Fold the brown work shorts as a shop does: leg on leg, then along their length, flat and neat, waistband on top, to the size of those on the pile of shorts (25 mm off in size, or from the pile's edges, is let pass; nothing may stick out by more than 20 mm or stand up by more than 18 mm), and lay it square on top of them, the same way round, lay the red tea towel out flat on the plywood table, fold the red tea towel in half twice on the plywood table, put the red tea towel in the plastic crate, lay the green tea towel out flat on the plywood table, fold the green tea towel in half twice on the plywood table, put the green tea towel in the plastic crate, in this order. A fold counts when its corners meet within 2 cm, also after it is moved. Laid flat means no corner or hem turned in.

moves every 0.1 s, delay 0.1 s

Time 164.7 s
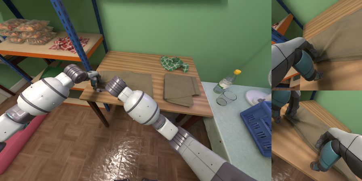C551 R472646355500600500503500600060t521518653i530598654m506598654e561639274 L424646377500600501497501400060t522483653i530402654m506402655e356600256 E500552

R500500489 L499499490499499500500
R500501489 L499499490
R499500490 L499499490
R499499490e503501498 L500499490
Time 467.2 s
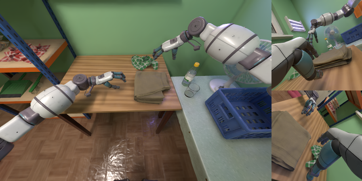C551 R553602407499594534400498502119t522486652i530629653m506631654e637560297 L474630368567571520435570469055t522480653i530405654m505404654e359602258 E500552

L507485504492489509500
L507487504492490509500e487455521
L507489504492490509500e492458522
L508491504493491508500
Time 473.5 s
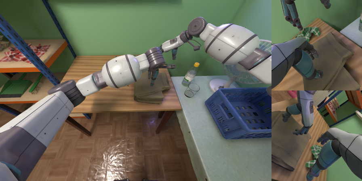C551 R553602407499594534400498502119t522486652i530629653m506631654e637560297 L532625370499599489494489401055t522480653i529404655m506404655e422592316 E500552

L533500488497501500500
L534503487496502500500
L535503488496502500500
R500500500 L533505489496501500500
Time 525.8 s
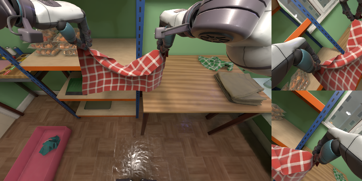C551 R527548344500592540487461591000t521545654i531561654m511563655e638546297 L453544342500591542454537419000t520455654i529436655m504441653e338550263 E500552

B496459500
B496458500
B496458500
B496457500
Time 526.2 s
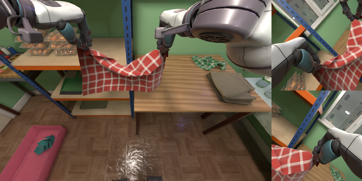C551 R527548344500592540487461591000t521545654i531561654m511563655e638546297 L453544342500591542454537419000t520455654i529436655m504441653e338550263 E500552

B496457501
B496456501
B496457500
B496457500
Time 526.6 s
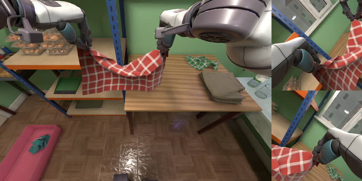C551 R527548344500592540487461591000t521545654i531561654m511563655e638546297 L453544342500591542454537419000t520455654i529436655m504441653e338550263 E500552

B496457500
B496457500
B496457500
B496458501
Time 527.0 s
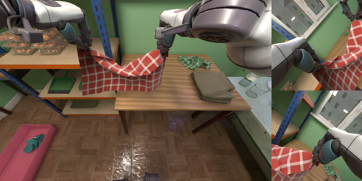C551 R527548344500592540487461591000t521545654i531561654m511563655e638546297 L453544342500591542454537419000t520455654i529436655m504441653e338550263 E500552

B496459501
B496460500
B496461500
L500500500 B496462500
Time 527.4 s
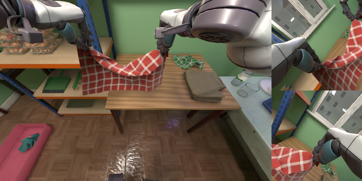C551 R527548344500592540487461591000t521545654i531561654m511563655e638546297 L453544342500591542454537419000t520455654i529436655m504441653e338550263 E500552

B497463500
B497464500
B497466501
B497467501
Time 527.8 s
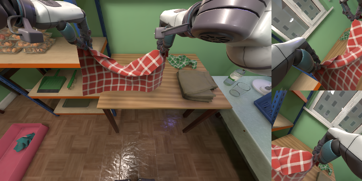C551 R527548344500592540487461591000t521545654i531561654m511563655e638546297 L453544342499591542454537419000t520455654i529436655m504441653e339550263 E500552

B497469500
B497470500
B497473500
B497474500
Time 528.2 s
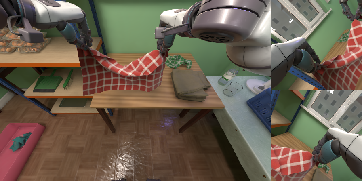C551 R527548344500592540487461591000t521545654i531561654m511563655e639546297 L453544342500591542454537419000t520455654i529436655m504441653e339550263 E500552

B498476500
B498478500
B498481500
B498483500
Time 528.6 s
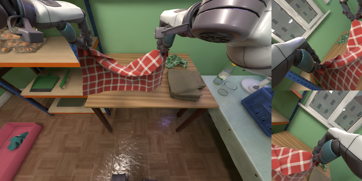C551 R527548344500592540487461591000t521545654i531561654m511563655e639546297 L453544342499591542454537419000t520455654i529436655m504441653e339550263 E500552

B499485500
B499487500
B499489500
B499492500
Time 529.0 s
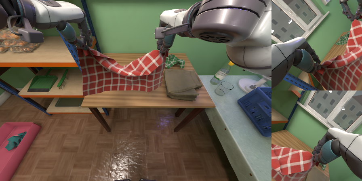C551 R527548344500592540487461591000t521545654i531561654m511563655e640546296 L453544342499591542454537419000t520455654i529436655m504441653e340550263 E500552

B500494500
hold
hold
hold
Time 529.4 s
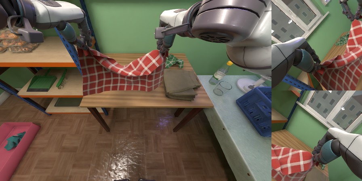C551 R527548344500592540487460591000t521545654i531561654m511563655e640546296 L453544342499591542454537419000t520455654i529436655m504441653e340550263 E500552

hold
hold
hold
hold
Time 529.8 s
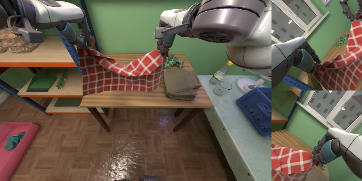C551 R527548344500592540487461591000t521545654i531561654m511563655e640546296 L453544342500591542454537419000t520455654i529436655m504441653e340550263 E500552

hold
hold
hold
hold
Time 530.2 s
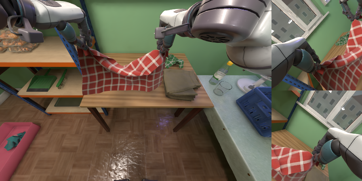C551 R527548344500592540487461591000t521545654i531561654m511563655e640546296 L453544342500591542454537419000t520455654i529436655m504441653e340550263 E500552

hold
hold
hold
hold
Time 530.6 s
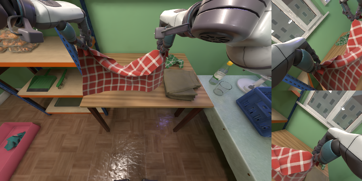C551 R527548344500592540487461591000t521545654i531561654m511563655e640546296 L453544342500591542454537419000t520455654i529436655m504441653e340550263 E500552

hold
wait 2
R500500506 L498501507
R500500514 L495501515
R500501522501500500500 L491502524500499499500
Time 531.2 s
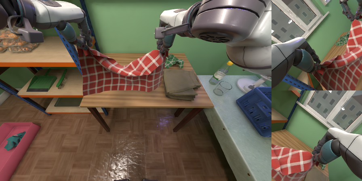C551 R527548345500592540487460591000t521545654i531561654m511563655e640546297 L453544342500591542454537419000t520455654i529436655m504441653e340550263 E500552

R500501528501499500500 L490503530
R501501530 L489504533501499499500
R501500530501499500500e500501500 L489503533501499500500
R501500530502499499500 L489503532501498500500
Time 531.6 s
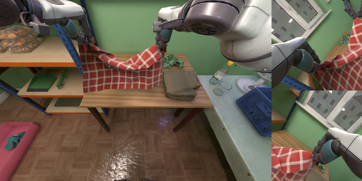C551 R527548355500592540486460591000t521545654i531561654m511563655e640548297 L449546353500591542456538419000t520455654i529436655m504441653e342553265 E500552

R501500530 L490503532
R501501530502500500500 L491504532501499499500
R501501531 L490504533e505504507
R501501531502499500500 L490504533502499499500e505503507
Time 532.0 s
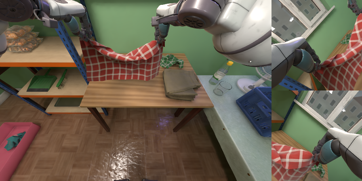C551 R528549367500591542485459590000t521545654i531561654m511563655e638549298 L445547367500591542457538418000t520455654i529436655m504441653e344555268 E500552

R501500531 L491503532
R501501531502499500500e496501504 L492504532501498499500
R502501531502499500500 L491504532501498499500
R502503531502499500500 L492505533502499500500
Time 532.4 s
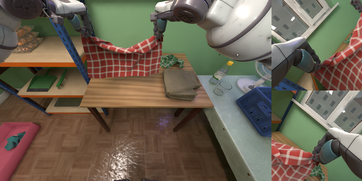C551 R528549380500590543485458589000t521545654i531561654m511563655e636550300 L441549380500590543459539418000t521455654i529436655m504441653e346557272 E500552

R501502531502499500500 L492505532503499500500
R501503532502499500500 L492505532
R502504532502499499500e494502505 L492505532502498499500
R502505532502499499500e494501505 L492505533502498499500
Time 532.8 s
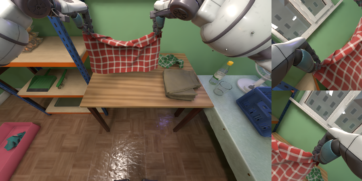C551 R528550393500589545483456588000t521545654i531561654m511563655e633551302 L438551393500589545460541418000t521455654i529436655m504441653e350560277 E500552

R502505532503499500500e494502505 L493505533502498499500
R502507533502499500500 L492505532502499499500e509503512
R502507533502499500500 L493505532503499499500e509503511
R502506533502499500500 L493505533
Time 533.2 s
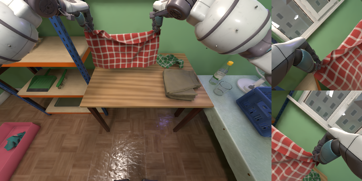C551 R529552406500588547482454587000t521545654i531561654m511563655e630552305 L435553407500589546463543418000t521455654i529436655m504441653e354562282 E500552

R502507532503499500500 L494506532502498500500
R503508530502499499500 L494506530502498500500
R503507527502499500500 L495506527
R501504522502499500500 L495504521502499499500
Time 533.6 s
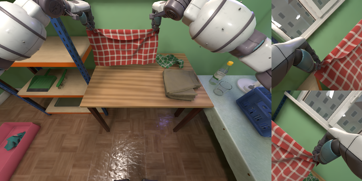C551 R530555420500587548480453586000t521545654i531561654m511563655e626554308 L432555420500588548465545418000t521455654i529436655m504441653e359563288 E500552

R501503515 L497502515
R501501508 L498501507
hold
hold
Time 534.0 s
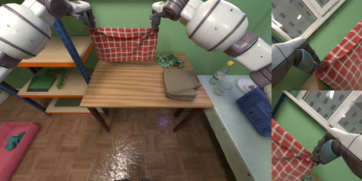C551 R531557427500587550479451585000t521545654i531561654m511563655e624555309 L431557427500587549466547418000t521455654i529436655m504441653e362564291 E500552

hold
hold
hold
hold
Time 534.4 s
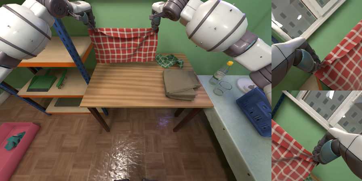C551 R531556427500587550480451585000t521545654i531561654m511563655e624555309 L431557427500587550466547419000t521455654i529436655m504441653e362564291 E500552

hold
hold
hold
hold
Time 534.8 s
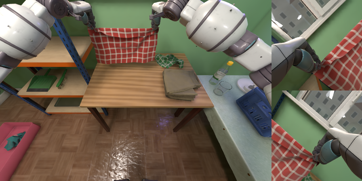C551 R531556427500587550480451585000t521545654i531561654m511563655e624555309 L431557427500587550466547419000t521455654i529436655m504441653e362564291 E500552

hold
hold
hold
hold
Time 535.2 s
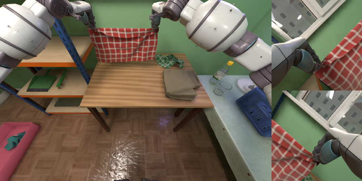C551 R531557427500587550480451585000t521545654i531561654m511563655e624555309 L431557427500587550466547419000t521455654i529436655m504441653e362564290 E500552

hold
hold
hold
hold
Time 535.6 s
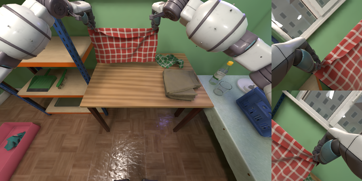C551 R531556427500587550480451585000t521545654i531561654m511563655e624555309 L431557427500587550466547419000t521455654i529436655m504441653e362564291 E500552

hold
hold
hold
hold
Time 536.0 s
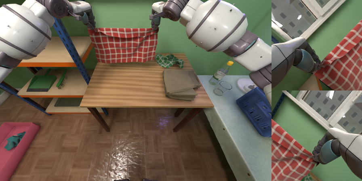C551 R531556427500587550480451585000t521545654i531561654m511563655e624555309 L431557427500587550466547419000t521455654i529436655m504441653e362564291 E500552

hold
hold
hold
hold
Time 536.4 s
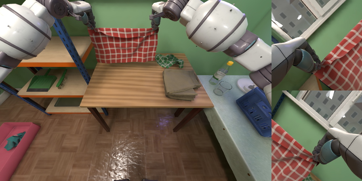C551 R531556427500587550480451585000t521545654i531561654m511563655e624555309 L431557427500587550466547419000t521455654i529436655m504441653e362564291 E500552

hold
hold
hold
hold
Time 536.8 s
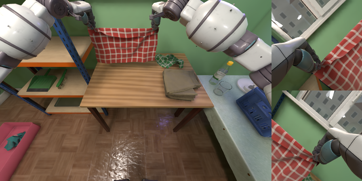C551 R531556427500587550480451585000t521545654i531561654m511563655e624555309 L431557427500587550466547419000t521455654i529436655m504441653e362564291 E500552

hold
hold
R500506504e499499501 L500506505
R500513509 L499513510
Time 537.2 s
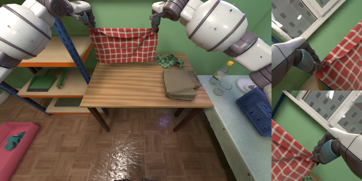C551 R531557427500587550480451585000t521545654i531561654m511563655e624555309 L431557427500587550466547419000t521455654i529436655m504441653e362564291 E500552

R500521512 L499521513
R500526512 L500525512
R500527507 L500527508501499501500e502509498
R501526502 L500525502
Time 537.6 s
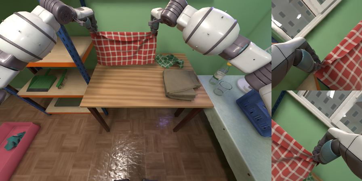C551 R531565431500587550479451585000t521545654i531561654m511563655e622557310 L431565431500587550466547418000t521455654i529436655m504441653e364567291 E500552

R501523493 L500522493
R500523486 L500523485
R500521480e511509489 L499521480
R499520477 L500521477
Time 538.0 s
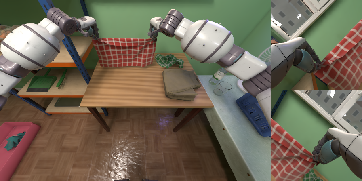C551 R531575428500587550479451585000t521545654i531561654m511563655e624563307 L431575428499586550466547419000t521455654i529436655m504441653e362572288 E500552

R500519476 L499520476
R500520477499500499500 L500519477499500500500
R500518478 L500517478
R500517477498500500500 L500517477498500500500
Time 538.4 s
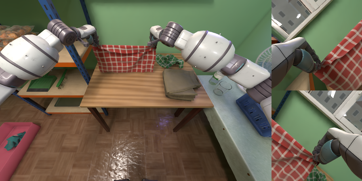C551 R531583419501587550479451585000t521545654i531561654m511563655e628568303 L431583419499586550466547418000t521455654i529436655m504441653e357575280 E500552

R500516476e511505489 L500517476
R500515476498499500500 L499516476498500500500e488500482
R500515476 L500516476e488499482
R500515476498500500500 L499515476
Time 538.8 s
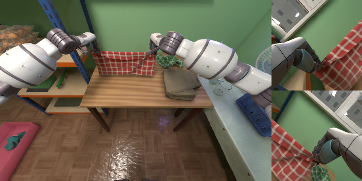C551 R531589409500588548479453586000t521545654i531561654m511563655e632570298 L430589409499587548466545418000t521455654i529436655m504441653e353577273 E500552

R500517475 L500518476498501500500
R501516476498500500500 L500516477
R500517477 L500515477498500500500
R500517477498500500500 L500517476
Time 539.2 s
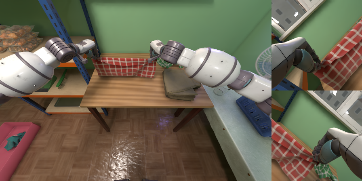C551 R531596399500589547479455587000t521545654i531561654m511563655e636573293 L431596399500588547466544417000t521455654i529436655m504441653e349577265 E500552

R500517477498500500500e507505490 L500517477498500500500
R500517477498500500500e507503490 L500517477498500500500
R500517477498500500500 L500517477498500500500
R500517476498500499500 L500517476498500500500
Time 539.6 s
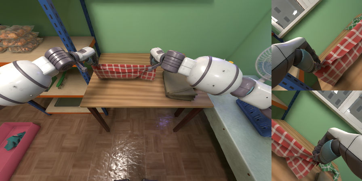C551 R531603389500589545479456587000t521545654i531561654m511563655e639576289 L431603389500589545466542416000t521455654i529436655m504441654e346578258 E500552

R500517476498500499500 L499517476498500500500
R500516476498500500500 L500516476498500500500
R500515476498500500500 L500515476498500500500
R500515476498500500500e506503491 L500515476498500500500
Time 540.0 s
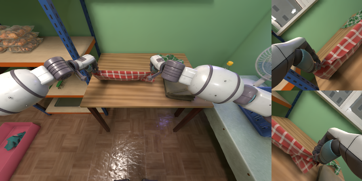C551 R531610380500590543479458588000t521545654i531561655m511563655e641579284 L431610380500590543466540415000t521455654i529436655m504441654e342577251 E500552

R500514476498500500500 L500514476498500500500
R500513476498500500500 L499514476498500500500e492491485
R499513474497500500500 L500512475497500500500
R500513474497500500500 L500512474
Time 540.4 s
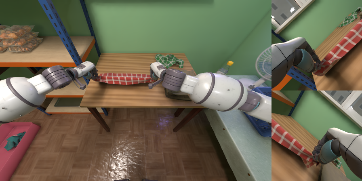C551 R531615369500592540479461589000t521545654i531561655m511563655e643581280 L430615370500591541466538414000t521455654i529436655m504441654e339575244 E500552

R500512474497500500500 L500512474497500501500
R500511474497500500500e505502491 L499512474497500500500
R500511474497500499500e505501492 L500511474497500500500
R500511474497500499500e505502491 L500511473497500500500
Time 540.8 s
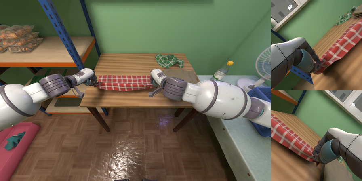C551 R531620358500593537479464591000t521545654i531561655m511563655e645583276 L430620359500593537466535413000t521455654i529436655m504441654e337571238 E500552

R499511473497500500500e505503491 L500511473497500500500
R500510473497500500500 L499510473497500500500
R500509473497500500500 L500509473497500500500
R500508473497500500500 L500508473497500500500
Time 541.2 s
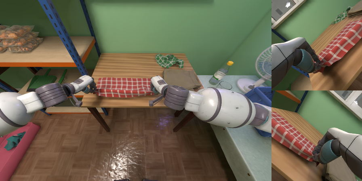C551 R531624347500594533479467592000t521545654i531561655m511563655e647583272 L431624347500594534466532411000t521454654i529436655m504441654e334566232 E500552

R500507473496500500500 L500508473496500500500
R500507473496500500500e504500493 L500507474496500500500
R500506475496500500500 L500506475496500500500
R500505478497500499500 L500505478497500500500
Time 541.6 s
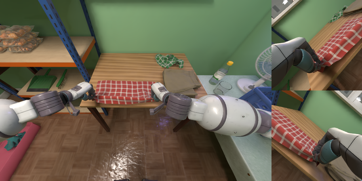C551 R531627336500596529479472594000t521545654i531561655m511563655e649585268 L431627336500596530466528410000t521454654i529436655m504441654e332560228 E500552

R500504482497500499500 L499504482497500500500
R500503487 L499503487
R500502493 L500502493
hold
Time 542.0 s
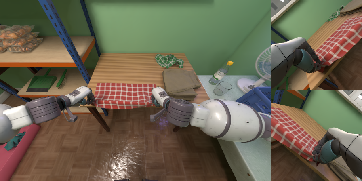C551 R531629329501597526479475594000t521545654i531561655m511563655e650586266 L431629330500596527466525409000t521454654i529436655m504441654e331555225 E500552

L500500500499500501500
hold
hold
hold
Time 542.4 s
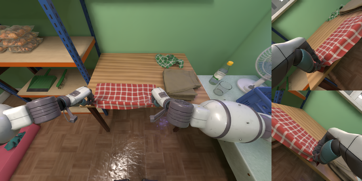C551 R531629329501597526479475594000t521545654i531561655m511563655e650586266 L431629329499597526466524409000t521454654i529436655m504441654e331555225 E500552

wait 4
R500504499 L500505499
R500509498499500501500 L500510498499500499500
R500515498498500501500 L500516497
R500518498498500501500e501502497 L500518498498500500500
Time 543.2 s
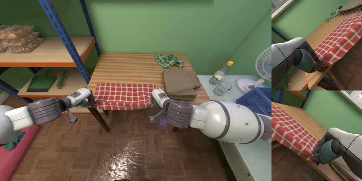C551 R531631329500597525479475595000t521545654i531561655m511563655e650586265 L431631329500597525466524409000t521454654i529436655m504441654e331556225 E500552

R500520499498500500500 L500520498497501500500
R500520500497500500500 L500521500497501500500
R500522502496500500500 L500522502497500500500
R501522505495500500500 L500522504496499500500
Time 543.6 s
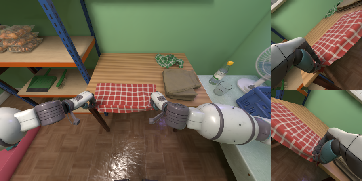C551 R531639328500598521479479596000t521545654i531561655m511563655e649588264 L431640328500598522465520408000t521454654i529436655m504441654e331560225 E500552

R501516509494500500500 L499516509494500500500
R500509513494500500500 L500509514493500500500
R500504519493500500500 L500503520492500500500e506512518
R500502523492500501500 L500502523492500500500e507513521
